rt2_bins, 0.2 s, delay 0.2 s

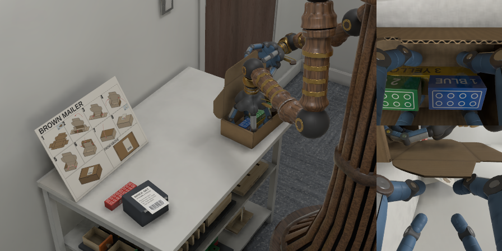R 595 112 160, -33 94 -3, 65 25 72, 65, tips 0 -42 179, 42 0 179, 0 42 179, -42 0 179. L 388 250 21, 0 0 -100, -94 35 0, 78, tips 0 49 179, 48 0 179, 0 -49 179, -48 0 179. Base. Camera -1182 1297 1445, 72 -35 -60, -45 -89 -1

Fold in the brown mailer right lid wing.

0 113 123 128 128 128 128 171 128 128 128 128 128 128 128 128 128 128 128 128 128 128 128 128 128 128 152 128 128 128 128 128 128 128 128 128 128 128 128 128 128 128
